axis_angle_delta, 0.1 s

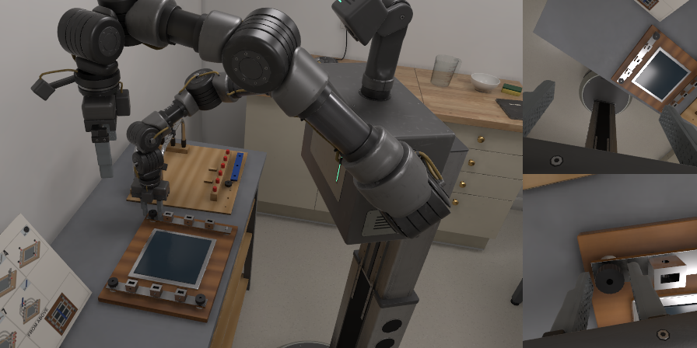R 544 -369 50, 0 0 -100, -96 29 0, 37. L 594 98 594, 0 0 -100, 0 -100 0, 110. Base. Camera 502 821 1054, -21 -79 -58, -98 21 7

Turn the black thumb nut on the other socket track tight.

right position: 0.0 0.0 0.0; rotation: 0.00 0.00 1.00 28.6
left position: 0.0 0.0 0.0
base: 0.0 0.0 0.0
